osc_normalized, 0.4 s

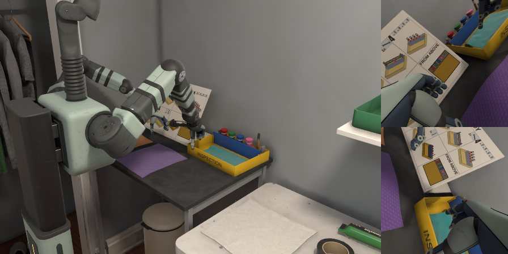R 579 -4 85, 4 -1 -100, 87 50 3, 60, tips 13 -10 103, 13 89 104, 5 36 62, -8 34 56. L 543 228 81, 2 -14 -99, -99 14 -4, 65, tips 12 0 104, 18 -78 105, 3 -78 105, -11 -79 102. Base. Camera -388 -1096 757, 60 70 -38, 76 -65 0

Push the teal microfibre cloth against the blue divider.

[0.122, -0.055, 0.002, -0.096, -0.026, 0.322, -0.51, 0.000, 0.000, 0.000, 0.000, 0.000, 0.000, 0.000, 0.000, 0.000, 0.000, 0.000, 0.000, 0.000, 0.000, 0.000, 0.000, 0.000, 0.000, -0.62, 0.000, 0.000, 0.000, 0.000, 0.000, 0.000, 0.000, 0.000, 0.000, 0.000, 0.000, 0.000, 0.000, 0.000, 0.000]
